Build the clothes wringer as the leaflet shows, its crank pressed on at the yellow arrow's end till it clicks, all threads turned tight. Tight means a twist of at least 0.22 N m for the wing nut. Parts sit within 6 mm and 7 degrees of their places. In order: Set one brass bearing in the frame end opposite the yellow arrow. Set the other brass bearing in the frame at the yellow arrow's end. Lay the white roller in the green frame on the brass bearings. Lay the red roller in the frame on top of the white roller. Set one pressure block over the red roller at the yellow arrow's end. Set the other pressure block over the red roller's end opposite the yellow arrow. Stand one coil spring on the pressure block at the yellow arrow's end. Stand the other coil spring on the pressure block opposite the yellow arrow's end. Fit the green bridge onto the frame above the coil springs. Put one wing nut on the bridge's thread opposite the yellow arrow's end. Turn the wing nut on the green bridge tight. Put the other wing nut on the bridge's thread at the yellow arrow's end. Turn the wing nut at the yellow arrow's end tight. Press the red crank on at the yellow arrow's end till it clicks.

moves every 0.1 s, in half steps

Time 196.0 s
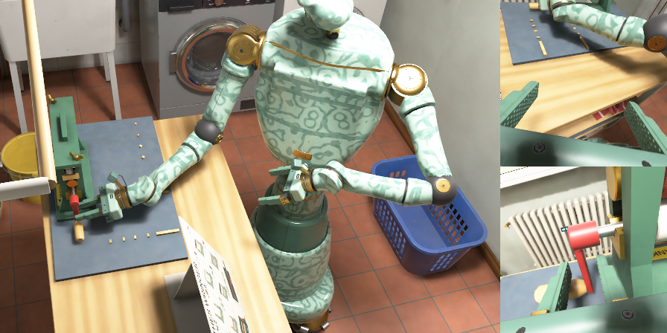C545 R400865549407524473472500596033e495839621 L539837563418553523527500596110e656802541

R502500502500500500500
hold
R500500500
hold
hold
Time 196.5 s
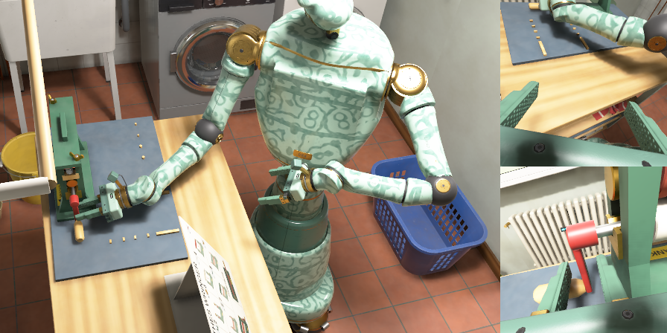C545 R400865549407524473472500596033e495840621 L539837563418553523527500596110e656802541

R521492508
R542486513
R564478515
R571468512
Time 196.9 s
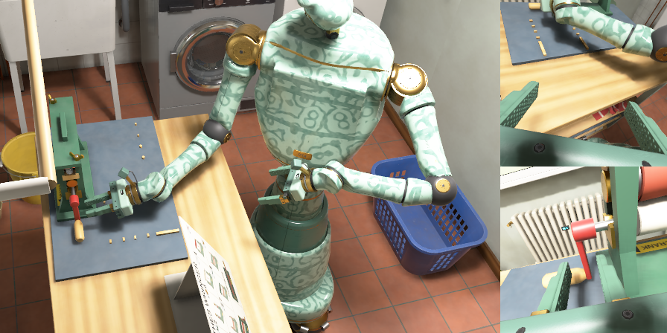C545 R410862551407525473472500596033e501842625 L539837563418553523527500596110e656802541

R567458499
R556450487
R543450480
R532458482
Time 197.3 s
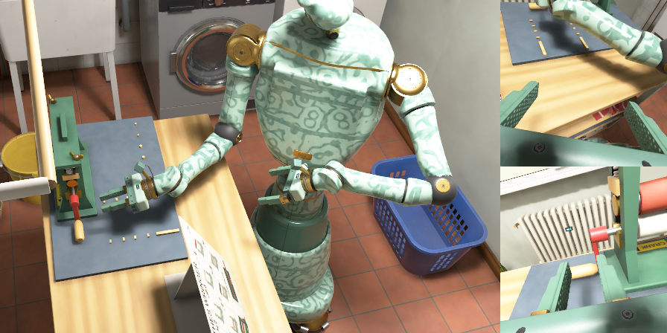C545 R421852549407525473472500596033e510844626 L539837563418553523527500596110e656802541

R518476489
hold
hold
hold
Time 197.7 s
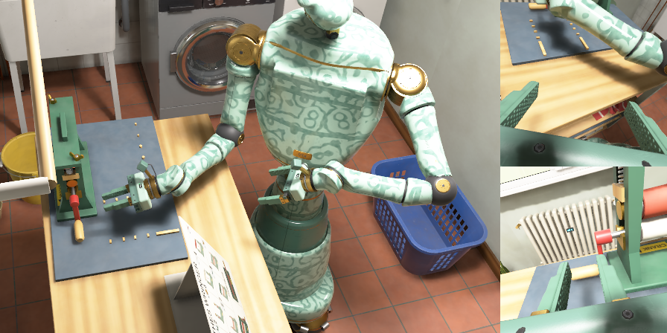C545 R422851548407524473472500596033e512844624 L539837563418553523527500596110e656802541

hold
hold
hold
hold
